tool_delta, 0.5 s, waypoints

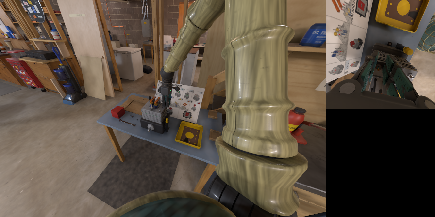R 26 466 659, 0 100 0, -38 0 -92, 22. Base. Head -32 38. Camera 682, 0 62 79, 100 0 0

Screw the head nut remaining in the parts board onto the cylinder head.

R494486500501500383487 B500500500 E501500
